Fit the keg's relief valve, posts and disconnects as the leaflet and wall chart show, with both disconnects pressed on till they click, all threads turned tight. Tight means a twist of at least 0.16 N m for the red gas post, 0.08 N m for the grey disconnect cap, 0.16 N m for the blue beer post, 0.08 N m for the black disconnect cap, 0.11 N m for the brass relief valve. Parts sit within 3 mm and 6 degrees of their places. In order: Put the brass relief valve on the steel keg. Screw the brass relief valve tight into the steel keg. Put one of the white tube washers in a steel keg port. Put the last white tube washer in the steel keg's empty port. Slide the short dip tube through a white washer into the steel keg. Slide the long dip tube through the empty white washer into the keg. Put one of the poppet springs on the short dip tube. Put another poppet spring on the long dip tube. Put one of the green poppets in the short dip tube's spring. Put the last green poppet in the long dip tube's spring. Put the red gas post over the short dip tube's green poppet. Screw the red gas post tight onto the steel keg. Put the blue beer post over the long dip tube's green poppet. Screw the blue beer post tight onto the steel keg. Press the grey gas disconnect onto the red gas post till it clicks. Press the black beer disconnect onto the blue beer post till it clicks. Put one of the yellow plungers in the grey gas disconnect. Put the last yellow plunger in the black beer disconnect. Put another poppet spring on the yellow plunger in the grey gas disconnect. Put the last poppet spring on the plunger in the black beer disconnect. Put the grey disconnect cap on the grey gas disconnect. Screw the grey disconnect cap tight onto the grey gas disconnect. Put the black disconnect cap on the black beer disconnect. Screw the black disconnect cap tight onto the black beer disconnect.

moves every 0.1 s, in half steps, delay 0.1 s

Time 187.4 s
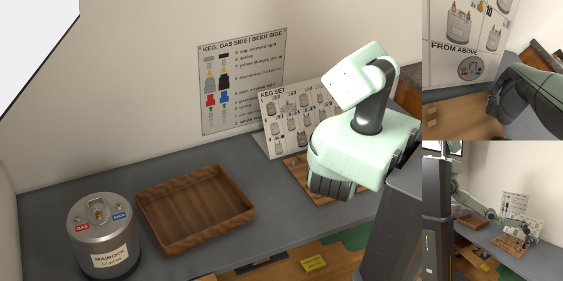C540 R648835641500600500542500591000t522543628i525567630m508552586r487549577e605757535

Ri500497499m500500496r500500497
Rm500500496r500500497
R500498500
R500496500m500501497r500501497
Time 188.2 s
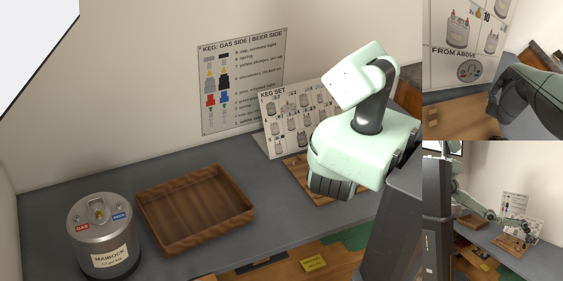C540 R647829641500600500542500591000t523543628i525567631m508553578r487550570e603763532

R446478479499496501500
R439480478499496501500
R426478471500494500500
R412478466499494501500
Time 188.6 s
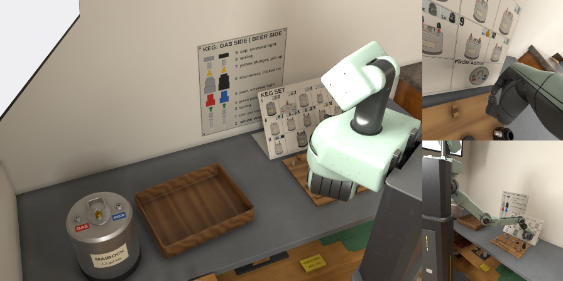C540 R637824637500600500541500591000t523543628i525567631m508553578r487550569e598772527

R405478463499494501500
R403476464499494501500
R402478463497494500500
R402476463497494500500
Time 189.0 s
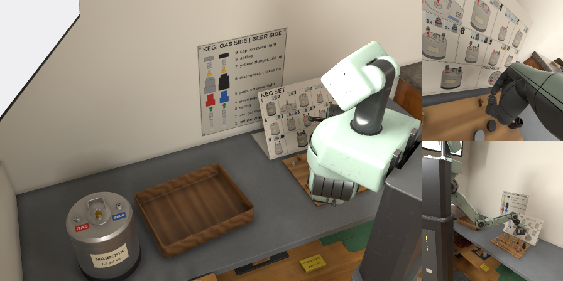C540 R615818628500600501536499593000t523543628i525567631m508553578r487550569e585785516

R403476461499494501500
R403476464499494501500
R403478464497494503500
R403476464496494502500
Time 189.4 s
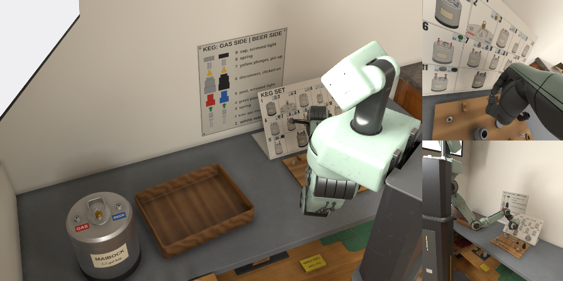C540 R596813620501600501533499594000t523543628i525567631m508553578r487550569e578790511

R402476463497494500500
R402476463499494501500
R402478463499494501500
R402476463497494500500
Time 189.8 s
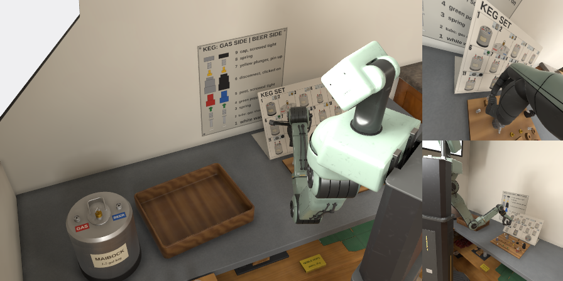C540 R572807611500600501528499596000t523543628i525567631m508553578r487550569e568794505

R402476463497494500500
R403476464499494501500
R403476464499494501500
R402474463499494501500
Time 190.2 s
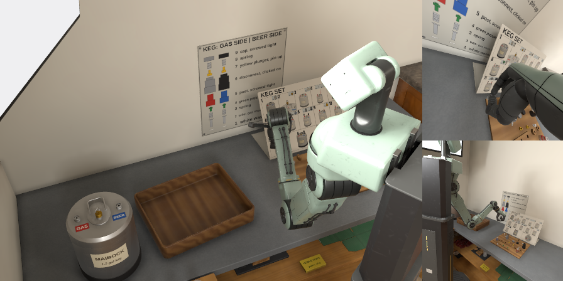C540 R550802602500600501525499597000t523543628i525567631m508553578r487550569e560794502

R402474463499494501500
R402476463497494500500
R402476463497494500500
R405474463499494501500
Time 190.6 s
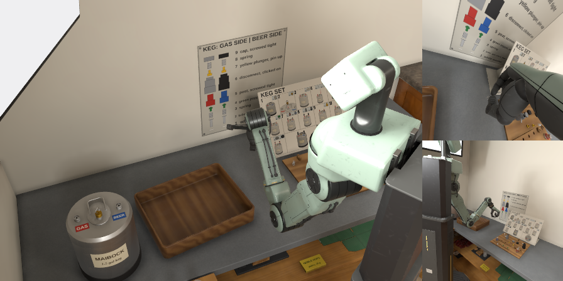C540 R529796594500600500520500598000t523543628i525567631m508553578r487550569e550793501

R405476463500494500500
R405476463500494500500
R405474463499494501500
R405476463499494501500
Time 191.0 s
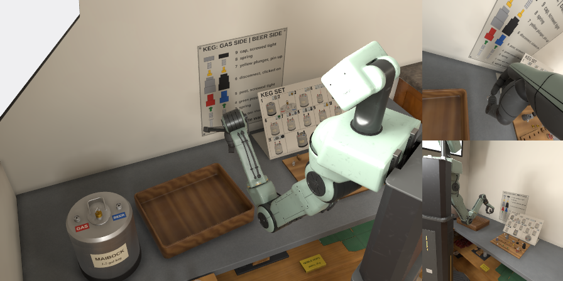C540 R507791585500600501516499599000t523544628i525567631m508553578r487550569e540791500

R405476463499494501500
R405476463499494501500
R405474463500494500500
R405474463500494500500
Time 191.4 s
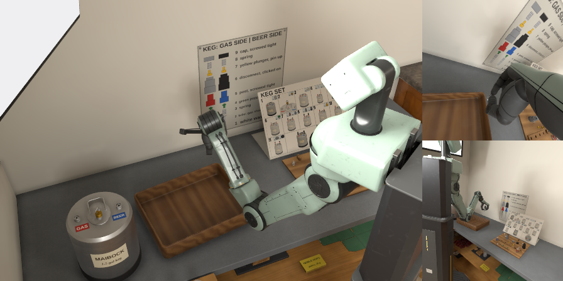C540 R486785577500600500512500599000t523544628i525567631m508553578r487550569e528786499

R405476463499494501500
R405476463499494501500
R406474461500494500500
R406474461500494500500
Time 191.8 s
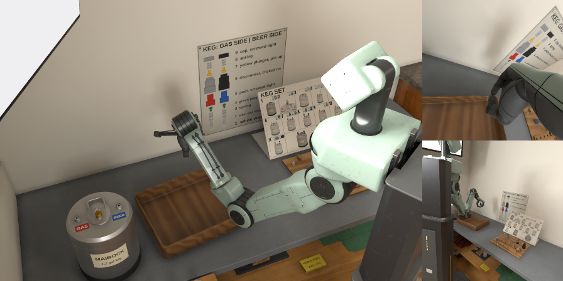C540 R467781569500600500508500600000t523544628i525567631m508553578r487550569e518781498

R407476457
R411478452499494501500
R414478447500494503500
R415480442501494501500
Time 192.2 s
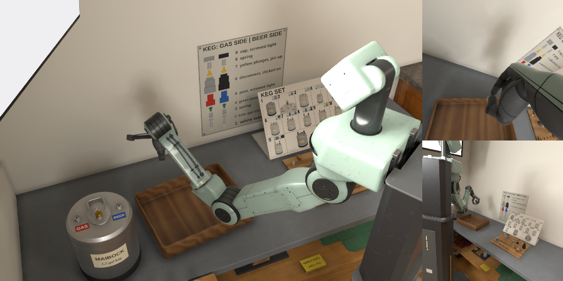C540 R446775560501600500504500600000t523544628i525567631m508553578r487550569e505773495

R419482435500494500500
R423484430499494501500
R428486427500494503500
R432488423501494501500
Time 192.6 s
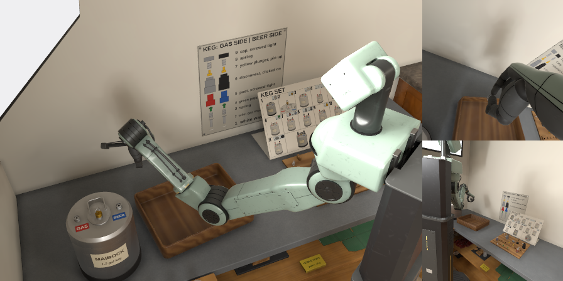C540 R428771545501600500500500600000t523544628i525567631m508553578r487550569e495765488

R433488419500494500500
R435488417499494501500
R437490417499494501500
R438490417499494501500
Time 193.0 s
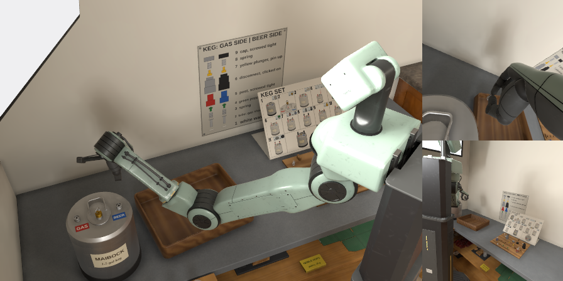C540 R411768525500600500495500600000t523544628i525567631m508553578r487550569e485757476

R438490417499494501500
R438490417500494500500
R437490417500494500500
R439490418500494503500
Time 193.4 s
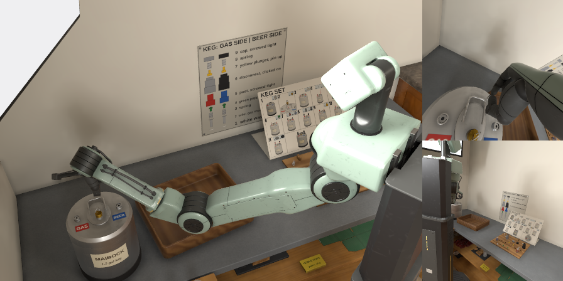C540 R397766506501600500491500600000t523544628i525567631m508553578r487550569e478747466

R445492426500496503500
R454496437499496501500
R473508465
R491518489
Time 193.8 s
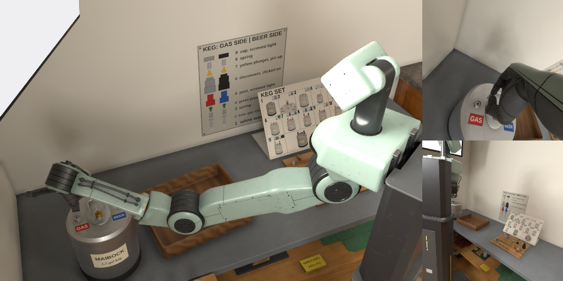C540 R385765491501600500488500599000t523544628i525567631m508553578r487550569e474738458

R500516500
hold
R501500501
hold
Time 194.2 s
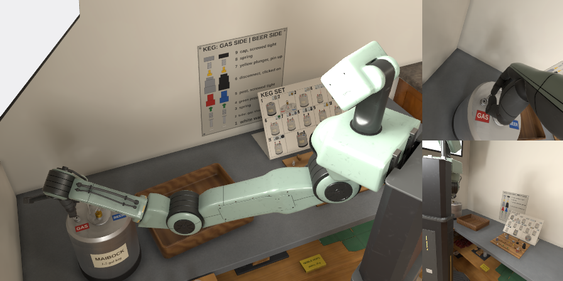C540 R385768491500600500488500599000t523544628i525567631m508553578r487550569e474739458

hold
hold
hold
R501512499504500504500
R503526497509500505500
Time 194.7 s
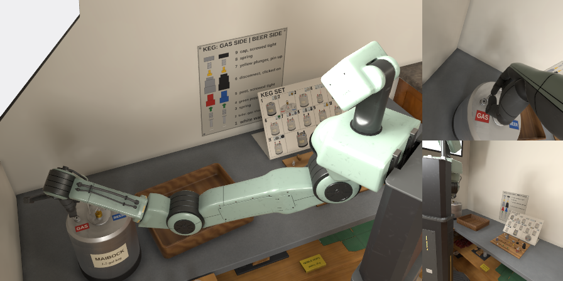C540 R385769491499600501488499599000t523544628i525567631m508553578r487550569e475741458

R503528497507500504500
R501522499503500503500
R501516501501500501500
R501512501
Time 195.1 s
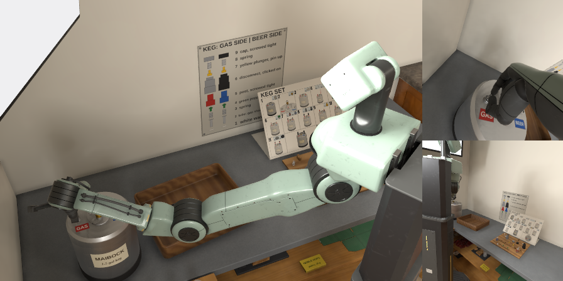C540 R385774490497600504488495599000t523544628i525567631m508553578r487550569e476745457

hold
R500502500t500502499
Rt500501500i500499500
Rt500499500i500501500
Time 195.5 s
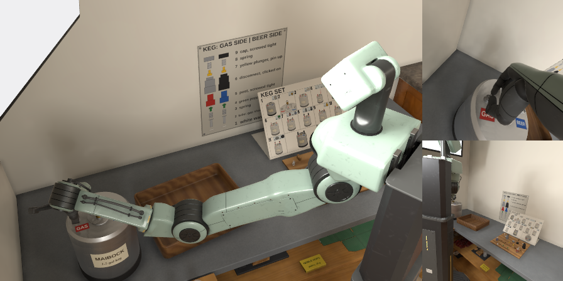C540 R385775490497600505488495599000t523543628i525567631m508553578r487550569e477746457

hold
Rt500498500i500502500
hold
Rt500497500i499503500
Rt500497500i499505500m500500502r500499502
Rt500498500m500499506r500498506
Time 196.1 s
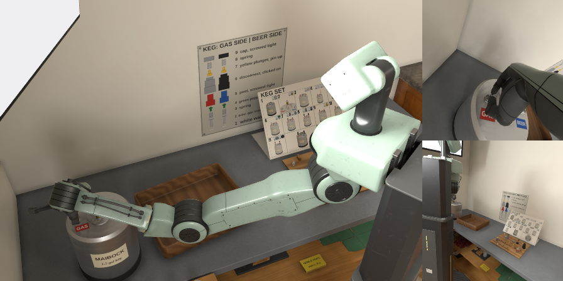C540 R385775490497600505488495599001t523541628i524569631m508553578r487550569e477746457

Rm500500507r500499507
Rm500500507r500499507
Rm500500503
Rm500500503r500500503
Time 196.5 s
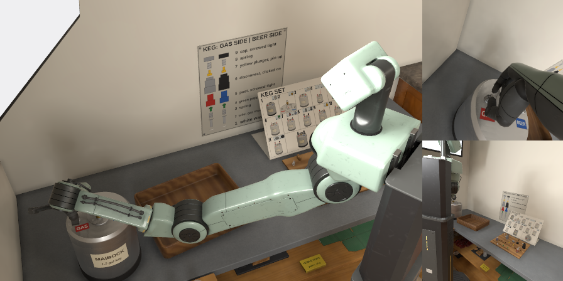C540 R385775490497600505488495599005t522539628i524574631m508553586r487549577e477746457

Rm500500502
hold
R500498503m500500501
R505484515
R510472533
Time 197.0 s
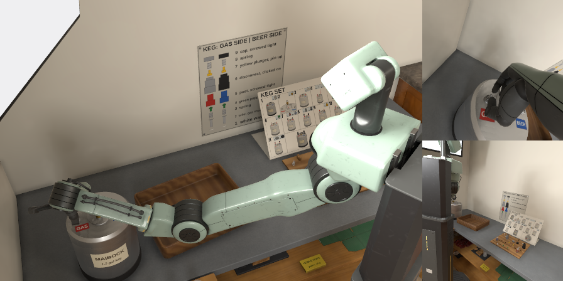C540 R386773492497600505488495599005t522539628i524574631m508552589r487549580e477746458

R518480564
R523494591500502500500
R527502602
R530502602499502499500
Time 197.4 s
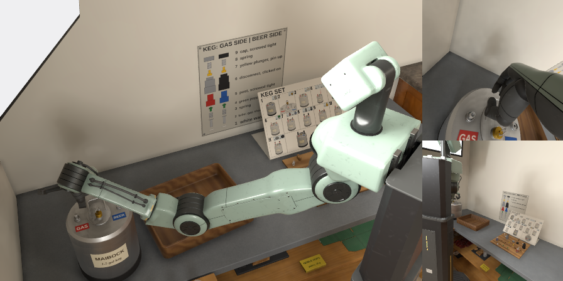C540 R389771507497600505488495599005t522539628i524574631m508552589r487549580e478748464

R536502597
R546504592500502500500
R557510586
R567512579500502500500
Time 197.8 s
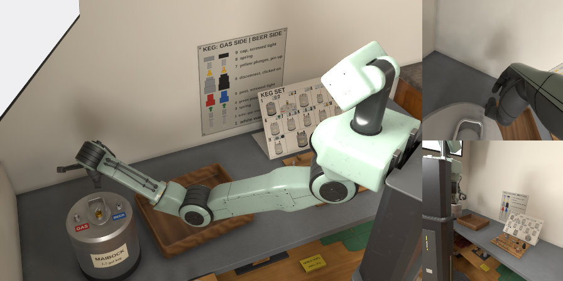C540 R399772528497600504489496599005t522539628i524574631m508552589r487549580e482752476

R577516570
R583520561500502500500
R589522550
R592522545500502497500
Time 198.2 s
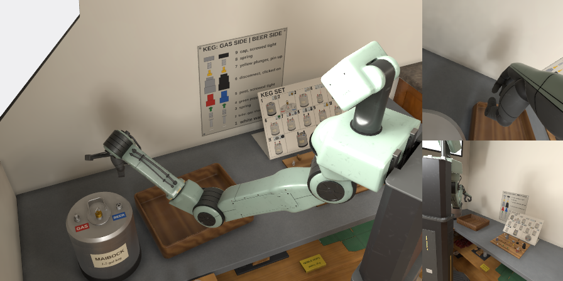C540 R419776545496600504491496599005t522539628i524574631m508552589r487549580e495767486

R593522540
R594524539500502497500
R594526539
R594524539499502499500
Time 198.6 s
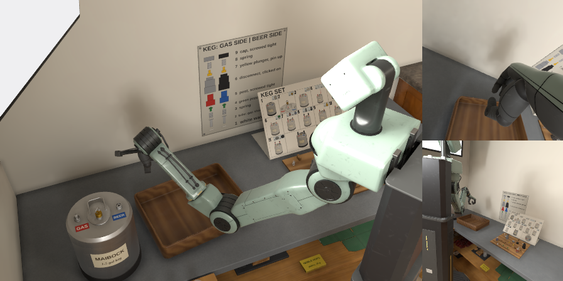C540 R437781552497600504492496600005t522539628i524574631m508552589r487549580e505775488

R594524539
R594524539499502499500
R594522539
R594522539500504497500
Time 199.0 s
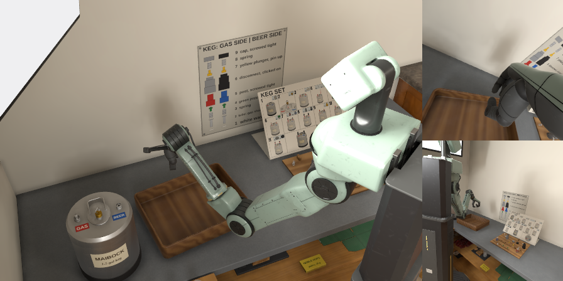C540 R459786561497600503493497600005t522539628i524574631m508552589r487549580e518785491

R594524539
R594524539
R594524539499502499500
R594524539
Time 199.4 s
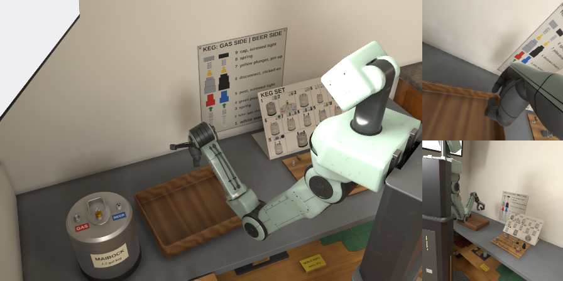C540 R482792571498600502494498600005t522539628i524574631m508552589r487549580e534792493

R594524539
R594522539
R595524537499502499500
R595524537
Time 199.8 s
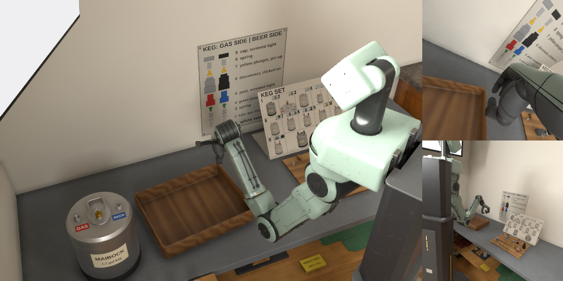C540 R504797580498600501495499600005t522539628i524574631m508552589r487549580e546796493

R594522539501502499500
R594522539501504499500
R594524539
R594524539
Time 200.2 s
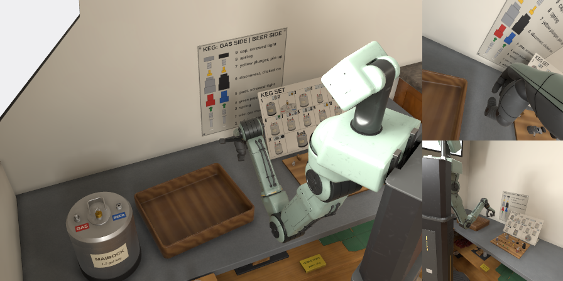C540 R525802588499600501497499600005t522539628i524574631m508552589r487549580e556798494

R594524539499502499500
R595522537
R594522539501502499500
R594524539501502499500
